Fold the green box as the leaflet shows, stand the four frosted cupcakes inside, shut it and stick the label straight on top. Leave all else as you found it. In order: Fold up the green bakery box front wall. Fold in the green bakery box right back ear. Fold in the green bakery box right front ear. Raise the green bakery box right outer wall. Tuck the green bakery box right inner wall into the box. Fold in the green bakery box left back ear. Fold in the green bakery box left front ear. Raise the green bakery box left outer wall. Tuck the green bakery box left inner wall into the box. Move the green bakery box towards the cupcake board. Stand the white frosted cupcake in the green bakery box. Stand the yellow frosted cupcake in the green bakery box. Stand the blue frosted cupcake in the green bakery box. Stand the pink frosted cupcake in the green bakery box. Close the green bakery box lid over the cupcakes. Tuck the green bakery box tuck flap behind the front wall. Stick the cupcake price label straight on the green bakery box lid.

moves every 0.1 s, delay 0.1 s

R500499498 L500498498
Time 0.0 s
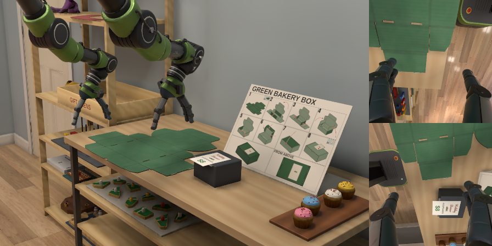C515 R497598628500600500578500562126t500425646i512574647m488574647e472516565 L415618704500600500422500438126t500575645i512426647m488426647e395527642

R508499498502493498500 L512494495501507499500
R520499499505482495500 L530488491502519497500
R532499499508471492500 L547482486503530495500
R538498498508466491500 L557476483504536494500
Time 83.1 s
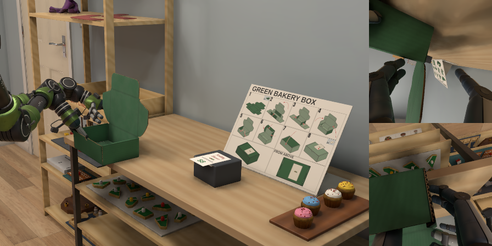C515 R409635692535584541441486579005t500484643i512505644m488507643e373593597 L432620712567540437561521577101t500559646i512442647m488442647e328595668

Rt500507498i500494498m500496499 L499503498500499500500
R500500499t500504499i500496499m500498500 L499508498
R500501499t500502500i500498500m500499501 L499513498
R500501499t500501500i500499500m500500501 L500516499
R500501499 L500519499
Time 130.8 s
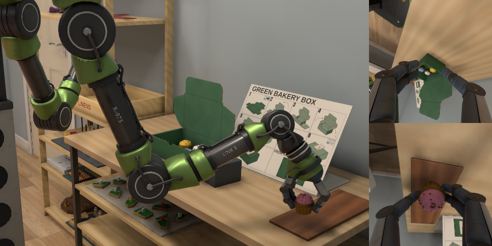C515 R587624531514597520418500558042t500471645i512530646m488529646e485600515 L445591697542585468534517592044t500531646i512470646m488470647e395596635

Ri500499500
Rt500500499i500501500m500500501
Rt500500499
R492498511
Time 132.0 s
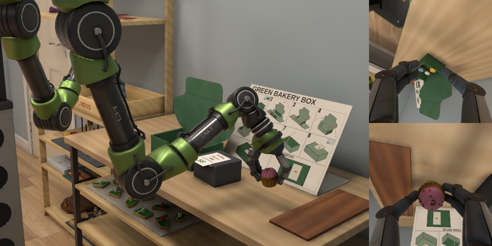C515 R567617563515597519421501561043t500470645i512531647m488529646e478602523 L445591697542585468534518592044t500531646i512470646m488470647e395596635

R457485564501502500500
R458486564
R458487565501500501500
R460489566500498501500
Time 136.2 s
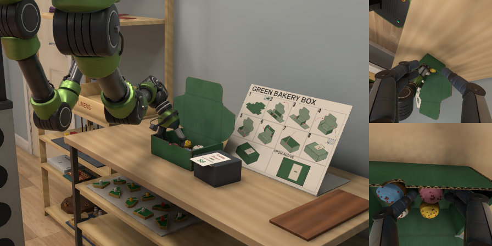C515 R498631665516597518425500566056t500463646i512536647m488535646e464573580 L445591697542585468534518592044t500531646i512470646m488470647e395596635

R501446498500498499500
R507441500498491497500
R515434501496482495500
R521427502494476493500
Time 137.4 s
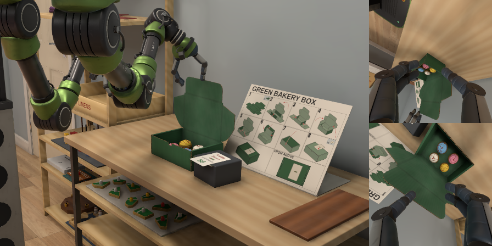C515 R516566667523596514403523504058t500462646i512537647m488536646e470562588 L445591697542585468534518592044t500531646i512470646m488470647e395596635

R565482526492460499500
R565494527493460499500
R561502525495462499500
R543504517497473499500
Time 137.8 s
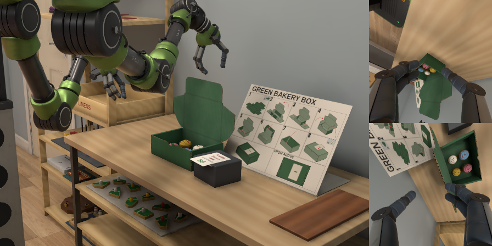C515 R536559675519598512411522459058t500462646i512537647m488536646e483550590 L445592697542585468534518592044t500531646i512470646m488470647e395596635

R523503508500485499500
hold
hold
R500500498
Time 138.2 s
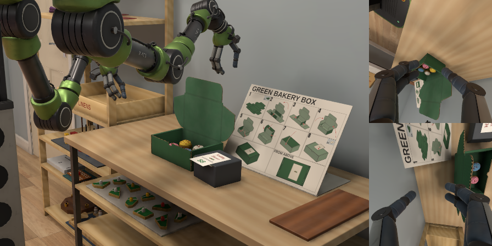C515 R547560680517598513423521439058t500462646i512537647m488536646e491544590 L445591697542585468534518592044t500531646i512470646m488470647e395596635

hold
B496502500
B484506500
B470511500
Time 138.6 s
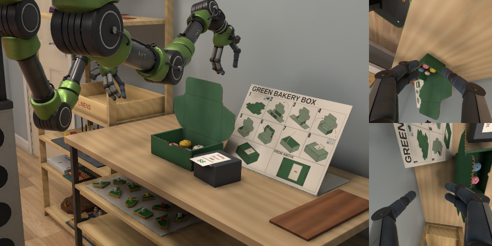C515 R547560680517598514424522439058t500462646i512537647m488536646e490545590 L445592697542585468534518592044t500531646i512470646m488470647e395596635

B461515500
B460516501
B467512501
B482506500
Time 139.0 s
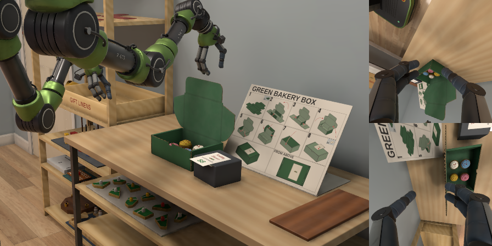C515 R530559674517597514424522439058t500462646i512537647m488536646e475546584 L428591692542585469534517592044t500531646i512470646m488470647e379596630

hold
hold
hold
hold
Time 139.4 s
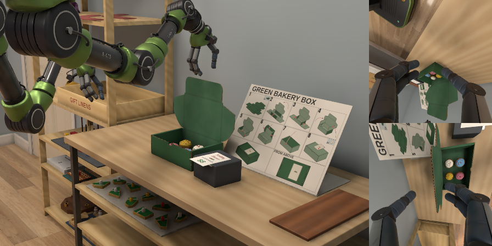C515 R528560673517598514424522439058t500462646i512537647m488536646e471545583 L425592690542585468534518592044t500531646i512470646m488470647e376596628

hold
hold
hold
hold
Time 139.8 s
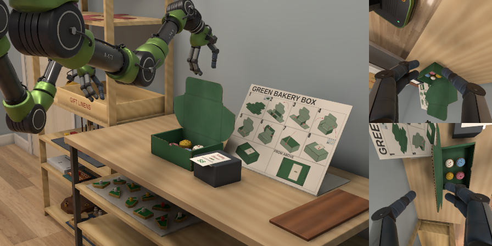C515 R526559673517597514424522439058t500462646i512537647m488536646e471545583 L424591690542585469534517592044t500531646i512470646m488470647e375596628

hold
hold
hold
hold
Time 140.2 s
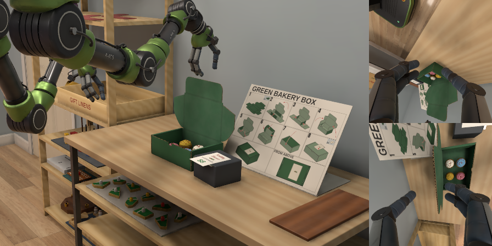C515 R527560673517598514424522439058t500462646i512537647m488536646e471545583 L425592691542585468534518592044t500531646i512470646m488470647e375596628

R498507497t500502500i500498500m500499500 L507498500501501499500
R499517496t500505500i500495500m500495500 L516498502503501498500
R499525496 L523497503504502497500
R499528496t500505500i500495500m500495500 L524497503504502497500
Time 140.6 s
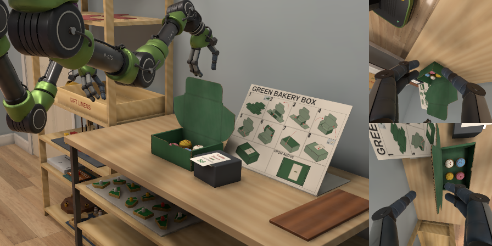C515 R527561673517598514424522439057t500462646i512536647m488536646e470546582 L426591691542585469534517592044t500531646i512470646m488470647e376596628

R499526497t500505500i500495500m500495500 L524496503504502497500
R498523497t500505500i500495500m500495500 L523496504504502497500
R499514498500500500500t500505500i500495500m500495500 L523496504504502496500
Rt500505500i500495500m500495500 L524497504505502496500
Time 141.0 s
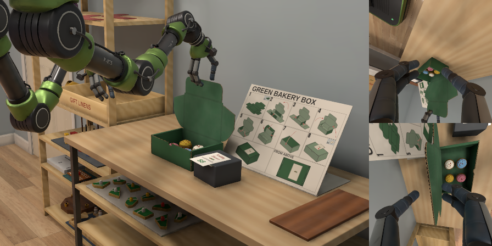C515 R526571672517598514424522439043t500469646i512529647m488530646e469551580 L435590692544585472537511592044t500531646i512470646m488470647e379595629

Rt500505500i500495500m500495500 L524497503505502496500
Rt500505500i500495500m500496500 L524496503505501497500
Rt500505500i500495500m500496500 L524496503504501497500
Rt500505500i500495500m500496500 L524496504504502496500
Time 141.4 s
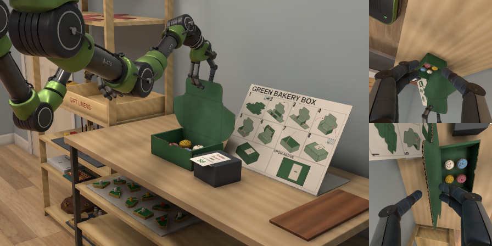C515 R526573672517598514424522439032t500475646i512524647m488524646e469552580 L442590694547584475540505592044t500531646i512470646m488470647e381594629

Rt500505500i500495500m500496500 L524497504504502496500
Rt500505500i500495500m500496500 L524497504504502496500
Rt500505500i500495500m500496500 L524497503504502497500
Rt500505500i500495500m500496500 L524496503504502497500
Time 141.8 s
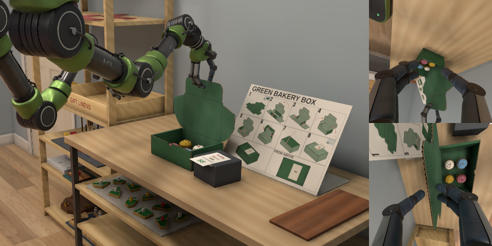C515 R526573672517598514424522439021t500481646i512518647m488520646e469552580 L450589696550584477542500591044t500531646i512470646m488470647e384593630

Rt500505500i500495500m500496500 L524496503505502496500
R499500497501500499500t500505500i500495500m500496500 L523496504505502496500
R492501492507500492500t500505500i500495500m500496500 L524497503504502496500
R485504486513500485500t500505500i500495500m500496500 L524496504504502497500
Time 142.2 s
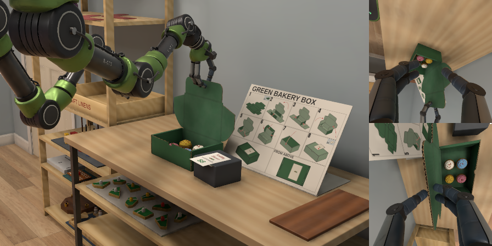C515 R526573672517598514424522439010t500487646i512513647m488515646e469552580 L459588697553583480544494590044t500531646i512470646m488470647e387592631

R479508481518500479500t500505500i500495500m500496500 L524496503504501497500
R477510478520500476500t500505500i500494500m500496500 L523496503505501497500
R477514479522500474500t500500499i500499499m500495500 L523497503505502496500
R479518480522500474500t500500499i500500499m500495500 L524497504505502496500
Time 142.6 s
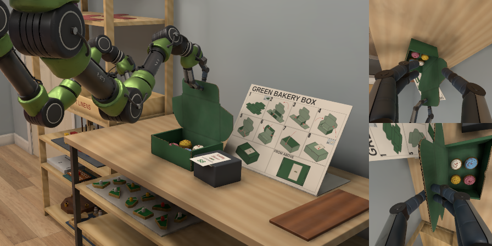C515 R521574668535589530431546445002t500490646i512508647m488511646e460572570 L466587699555582482545489588044t500531646i512470646m488470647e390591631

R483522483521500475500m500495500 L524497504504502496500
R486522486520500476500t500507497i500497499m500498499 L524496504504502497500
R489523489519500477500t500517492i500489496m500492496 L524497504504502497500
R491524491519500477500t500526486i500483492m500486492 L524497504504502497500
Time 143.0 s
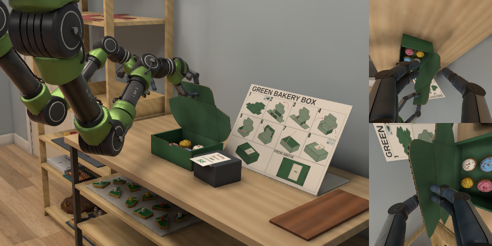C515 R516580663558566548448575460003t500487646i512508646m488507647e450589554 L474586701558580485547483587044t500531646i512470646m488470647e393589632

R493526494517499479500t500528485i500483492m500484492 L524497504504501497500
R496527497515499481500m500486493 L524497504504501496500
R498523500510498487500t500527485i500487494m500488495 L525497504505502496500
R500518501i500486493m500487494 L524499504504502497500
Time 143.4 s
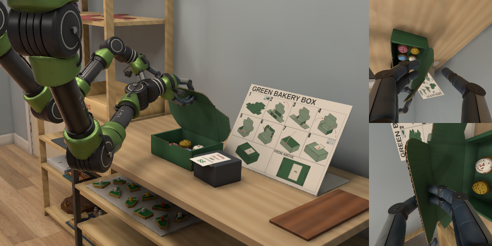C515 R514584661571539558468592477000t500489646i512502644m488503644e445596544 L482585702561579487548477585044t500531646i512470646m488470647e396587633

L518498504503501498500
hold
L503498500501500499500
Rt500525486i500484491m500485492
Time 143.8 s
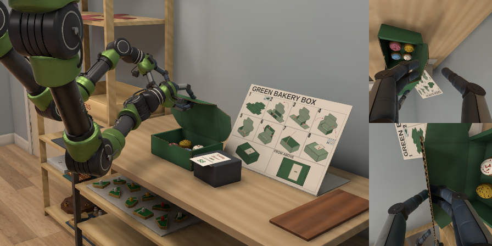C515 R514587662573532561474595482000t500490645i512503645m488504645e445597542 L489585704562577489549473583044t500531646i512470646m488470647e398586634

hold
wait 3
L501500500
hold
hold
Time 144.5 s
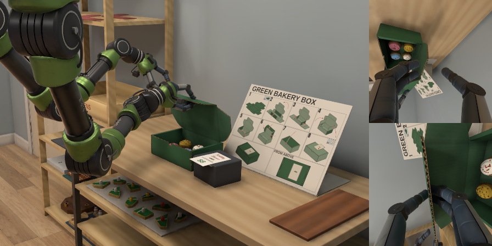C515 R514587661573531561475595482000t500490645i512503645m488504645e445597542 L489585704563577489549472583044t500531646i512470646m488470647e398586634

L500500500
hold
Rt500524487
hold
Rt500514494i500491496m500491496 L500500499
R500502500498500502500t500501500i500499500m500499500 L501501499
R500498501496500504500t500499500i500501500m500501500
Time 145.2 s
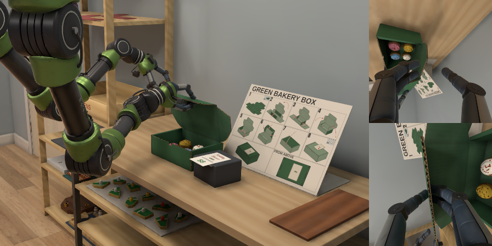C515 R514587661573531561475595482000t500490645i512504645m488504645e445597542 L489585704563577489549472583044t500531646i512470646m488470647e398586634

R500492501494500507500t500498500i500503500m500503500 L502502499
R497486498494500508500t500498499i500504500m500504500
R490478492t500495499i500511501m500509501 L502501498
R483472485497499503500t500485499i500519501m500518501 L501501498
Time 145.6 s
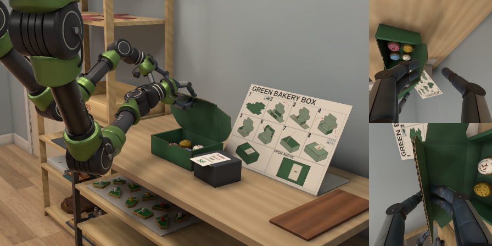C515 R514585662571539559469592477004t500485646i512506645m488506645e445596543 L489586704563577489549472583044t500531646i512470646m488470647e398586634

R477467479t500479499i500521501m500521501 L501501497
R489471477500499505500t500480499i500517501m500517501 L501501497
R517482478500498517500t500489499 L502501498
R546493479500497528500t500501500 L502501499
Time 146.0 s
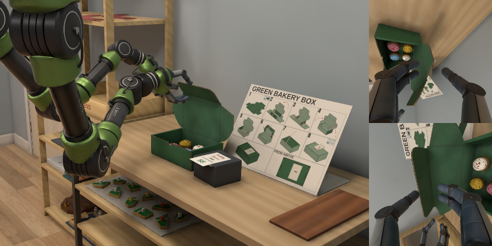C515 R508576657569543558466590474043t500466645i512525646m488525646e443598540 L490587704563577489549472583044t500531646i512470646m488470647e398586633

R563503478500495536500t500506501 L503502499
R567510475501494539500
R563517471501493541500t500504501m500501500 L502501498
R559522468501493541500t500502500 L501501498
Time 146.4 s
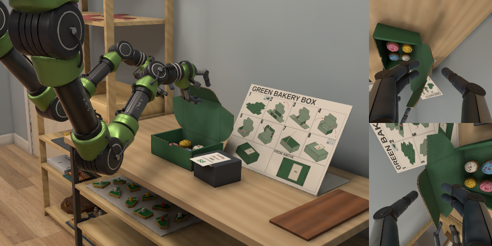C515 R522576651552561560441577473046t500466645i512530647m488529646e453595542 L491587704563577489549472583044t500531646i512470646m488470647e399586633

R556526466500494542500 L501501498
R550525468500495538500 L501501498
R533517477500496526500
R516508487
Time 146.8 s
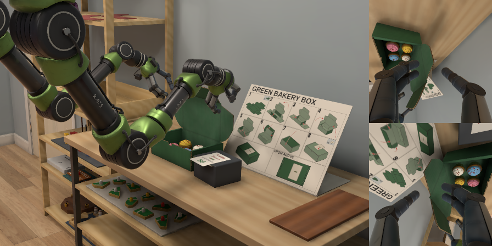C515 R543586639511577563413538469044t500469645i512530647m488530646e470589542 L491588703563577489549472583044t500531646i512470646m488470647e399586633

R504501494501499505500
hold
hold
R500507505t500501500i500498500m500499500 L507507498t500498500i500501500m500502500
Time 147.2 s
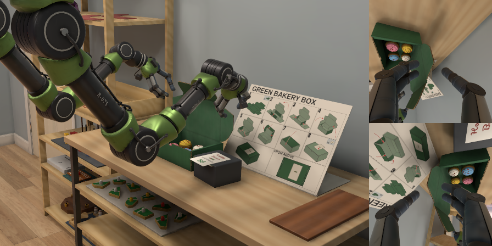C515 R547588636501577564410528467044t500469645i512530647m488530646e474588541 L491588703563577489549472583044t500531646i512470646m488470647e399586633

R502515511t500505500i500495500m500495500 L514514496t500495500i500504500m500505500
R501519515 L518519495
R501519515t500505500i500495500 L517519496t500495500i500504500m500505500
R500515512t500505500i500495500m500496500 L513516497t500495500i500504500m500505500
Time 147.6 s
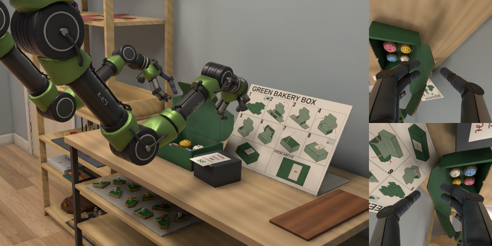C515 R548592639500577564410528467037t500472645i512526647m488527646e474587542 L495592703563577489549472583038t500527646i512472646m488473646e400586632

R499511509t500505500i500495500m500496500 L509511497t500495500i500504500m500505500
R499506505t500505500i500495500m500496500 L505506497t500495500i500504500m500505500
Rt500505500i500495500m500496500 Lt500495500i500504500m500505500
Rt500505500i500495500m500496500 Lt500495500i500504500m500505500
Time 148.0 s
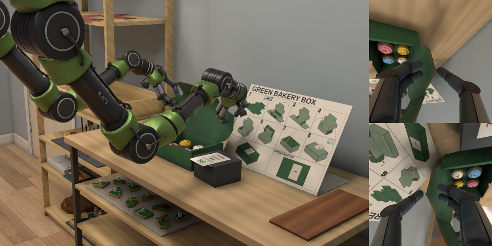C515 R548596643500577564410528467027t500478645i512521647m488522646e474587543 L499596702563577489549472583027t500522646i512477646m488479646e401586631

Rt500505500i500495500m500496500 Lt500495500i500504500m500505500
Rt500505500i500495500m500496500 Lt500495500i500504500m500505500
R498499499499502500500t500505500i500495500m500496500 L499499498500499500500t500495500i500504500m500505500
R493500497498510504500t500505500i500495500m500496500 L496499494496490503500t500495500i500504500m500505500
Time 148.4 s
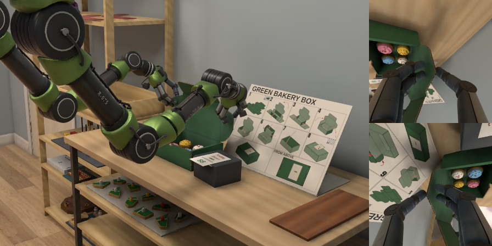C515 R548596643501577564410528467016t500484645i512515647m488518646e474587543 L499597702563577489549472583016t500516646i512481646m488484647e401586631

R487499494496520508500t500505500i500495500m500496500 L493499489492480505500t500495500i500504500m500505500
R483499493496528512500t500505500i500495500m500496500 L491499484489472506500t500495500i500504500m500505500
R482499493496532513500t500502500i500494500m500496500 L492499482488468506500t500499500i500504500m500502500
R481499495498534514500t500499500i500494500m500499500 L494499481487467505500i500504500m500500499
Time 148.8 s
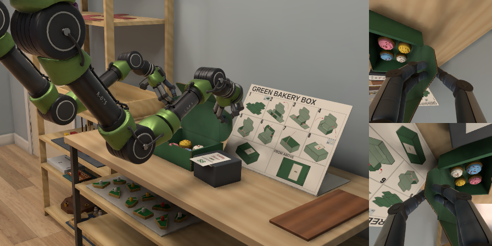C515 R545597642505579561404520482006t500489646i512510647m488514646e471587544 L497597699561579494535480592008t500512646i512485646m488488647e401588628

R480499498499534514500t500506498i500497499m500497499 L496499480486466503500t500500499i500504500
R480500502501534515500t500517492i500491495m500490496 L499499479486466501500i500504501
R479500505503533515500t500526486i500486491m500483493 L501500478485466500500i500504501m500501500
R478500509505533514500t500526485i500486491m500481491 L505500477485466498500i500505500m500501500
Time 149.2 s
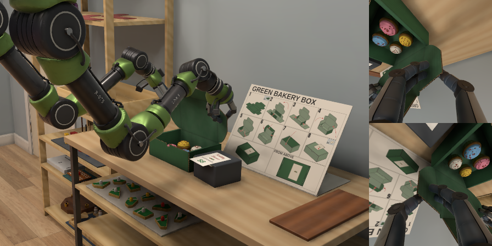C515 R539597641515581556402504519003t500489646i512504646m488514647e467587549 L495597694558581504499496600010t500515647i512490646m488487647e404589623

R477499512506534513500t500523487i500487493m500481491 L508500475486466496500t500495498i500501499
R477499516507534512500i500486493 L512500474487466495500t500486494i500507496m500507497
R478499517507533510500i500484492m500486494 L514500475489467494500t500476489i500512493m500514494
R484499513506524506500i500481490m500490496 L512500481493476495500t500470484i500517491m500518491
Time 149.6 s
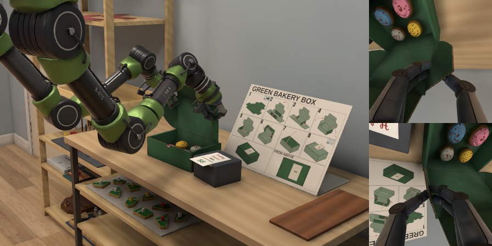C515 R533597644524581554417488554000t500492644i512505645m488507644e464584555 L497597687558581513462512592009t500517647i512494646m488489646e408588619

R489500508i500478488m500493497 Lt500475486i500512493m500514493
L505499493498495499500t500476487i500514493m500508496
R495500503500500501500 Li500515492m500507497
Ri500476486m500494497 L504498495
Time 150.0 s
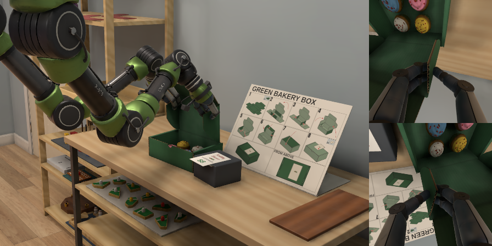C515 R530597647532579552432481570000t500492644i512508647m488505644e463582559 L499598684557579521444519580000t500511644i512496644m488496643e411587617

hold
hold
R495500497500493501500 L498498485500497500500
R494501492502489499500 L492500475501493498500
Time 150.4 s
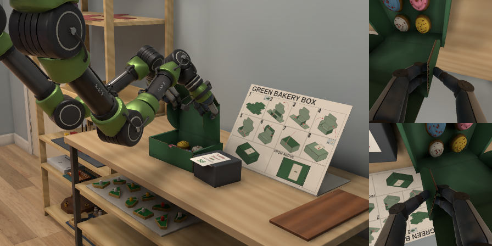C515 R530597647532579552432481571000t500492644i512508647m488505644e463581559 L499597684557580521443519580000t500511644i512496644m488496643e411587617

R488507486508490493500 L486506469507494492500
R482514482515493485500t500522488i500475485m500495498 L483513469514497484500
R476521479521496478500 L481520470521500478500t500477488i500516491
R474526479525497474500 L479526472525501475500
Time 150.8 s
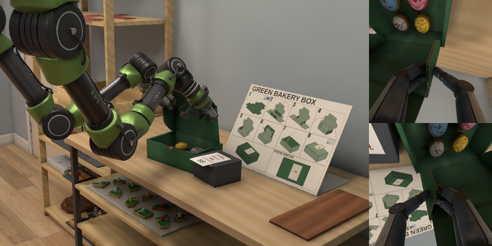C515 R527599642535571561425482564000t500492644i512508647m488505644e459588551 L494599676562571533439518577000t500511644i512496644m488496643e404593610

R476530481526497473500 L480530475526501474500
R479531483525497474500 L482533479525501475500
R484531484523497476500i500474484m500496498 L484534485523502477500
R489529486520497479500 L485533490520502480500
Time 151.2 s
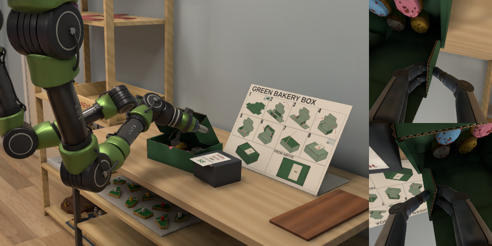C515 R522607635551538577421488559000t500492644i512508647m488505644e445601529 L487606670578538550442512581000t500510644i512496644m488495643e380604595

R492521491514497486500 L490526494513503486500i500517490m500508497
R495512496
Rt500520489m500493497
hold
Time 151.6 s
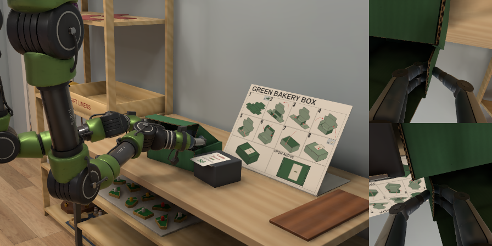C515 R520613632554518582418491556000t500493644i512507646m488507645e440604518 L484612668583517552446508584000t500510644i512496644m488494643e368606590

L501505500500500501500
Lt500479489i500519489
hold
hold
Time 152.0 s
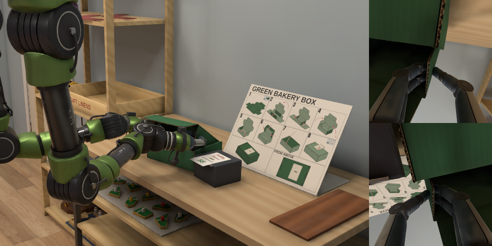C515 R520613632554517582418492556000t500493644i512507646m488507645e440604517 L484612668583517553446508584000t500510644i512496644m488495643e368606590

R498500501t500510496i500486493m500496499
R498499500t500501500i500499500m500499500
R498498498t500499500i500501500m500502500
R497496495t500498500i500503500m500503500
R494495487t500497499i500504499m500504499
R491494479t500492500i500510500m500509501 L500504500
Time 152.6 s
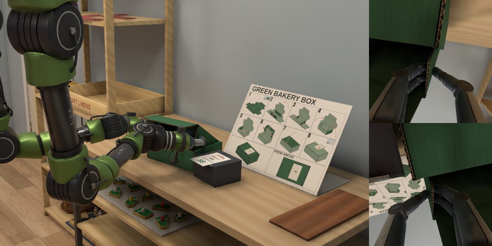C515 R519613631554518582417492556002t500490645i512509646m488508645e440605517 L484612668583517553446508584000t500510644i512496644m488494643e368606590

R489493470t500481500i500518500m500518501
R491492461t500473500i500523501m500524502
R502491452t500480500i500519500m500519501 Lt500480490i500520488
R513489448499499499500t500490500
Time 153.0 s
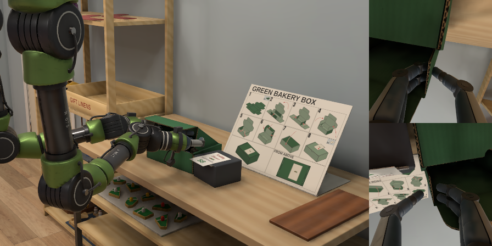C515 R516611623554518582417492556034t500473645i512524646m488524646e436606509 L484613668584517552446508584000t500509644i512496645m488494643e368606590

R515482457492492498500t500498501i500505500
R512474471483483496500m500502500
R505467485476477494500
R498465495472473492500
